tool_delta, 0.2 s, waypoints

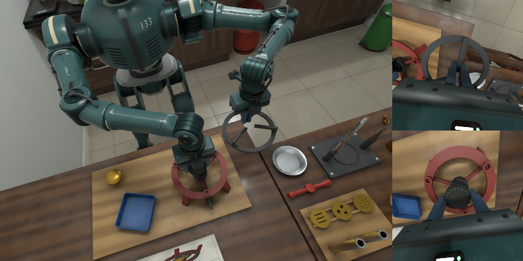R -52 612 273, 0 100 -1, 96 1 29, 57. L 119 579 422, 0 100 1, 96 -1 30, 8. Base. Camera 1491, -7 83 55, 100 9 0

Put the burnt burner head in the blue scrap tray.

R493469492500500500487 L500500498500499500492 B500500500
